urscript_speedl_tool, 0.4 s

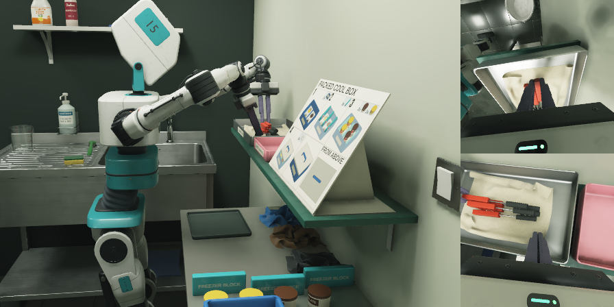R 114 316 1632, 38 90 19, 20 12 -97, 2. L 159 310 1879, 7 94 -34, 99 -2 14, 15. Base. Camera 673, 0 24 97, 100 -1 0

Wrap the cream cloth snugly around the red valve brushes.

speedl(in_tool([0.000, 0.000, 0.000, 0.00, 0.00, 0.00]), a=5) # right
rq_move(255) # right
speedl(in_tool([0.001, -0.001, 0.002, 0.00, 0.00, 0.00]), a=5) # left
rq_move(236) # left
set_base([0.000, 0.000, 0.000])
